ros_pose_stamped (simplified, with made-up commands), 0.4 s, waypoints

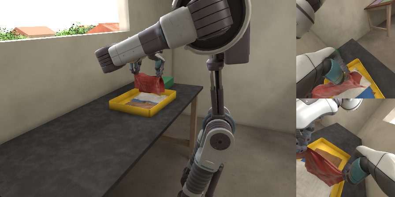R 522 -538 216, 0 1 -100, 24 97 1, 0, tips 18 43 152, 27 59 153, 6 63 153. L 333 -495 214, 0 0 -100, 24 97 0, 0, tips 20 -45 153, 30 -61 154, 6 -59 152. Base. Camera -16 906 565, 28 -90 -35, -96 -29 -3
right_pose: {position: {x: 0.5215, y: -0.5380, z: 0.2156}, orientation: {x: -0.120, y: -0.993, z: -0.005, w: 0.001}}
right_gripper: {position: 0.0000}
right_thumb: {thumb_x: 0.0178, thumb_y: 0.0427, thumb_z: 0.1520}
right_index: {index_x: 0.0267, index_y: 0.0588, index_z: 0.1534}
right_middle: {middle_x: 0.0061, middle_y: 0.0630, middle_z: 0.1527}
left_pose: {position: {x: 0.3328, y: -0.4946, z: 0.2145}, orientation: {x: 0.122, y: 0.992, z: 0.002, w: 0.000}}
left_gripper: {position: 0.0000}
left_thumb: {thumb_x: 0.0202, thumb_y: -0.0445, thumb_z: 0.1531}
left_index: {index_x: 0.0300, index_y: -0.0609, index_z: 0.1544}
left_middle: {middle_x: 0.0060, middle_y: -0.0588, middle_z: 0.1524}
base: {forward: 0.0000, left: 0.0000, turn_left: 0.000}

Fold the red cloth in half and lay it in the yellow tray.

right_pose: {position: {x: 0.5182, y: -0.5521, z: 0.2074}, orientation: {x: -0.119, y: -0.993, z: -0.002, w: -0.002}}
right_thumb: {thumb_x: 0.0235, thumb_y: 0.0630, thumb_z: 0.1454}
right_index: {index_x: 0.0286, index_y: 0.0453, index_z: 0.1478}
right_middle: {middle_x: 0.0064, middle_y: 0.0583, middle_z: 0.1505}
left_pose: {position: {x: 0.3294, y: -0.5086, z: 0.2058}, orientation: {x: 0.122, y: 0.993, z: 0.000, w: 0.002}}
left_thumb: {thumb_x: 0.0239, thumb_y: -0.0684, thumb_z: 0.1444}
left_index: {index_x: 0.0287, index_y: -0.0450, index_z: 0.1474}
left_middle: {middle_x: 0.0064, middle_y: -0.0549, middle_z: 0.1502}
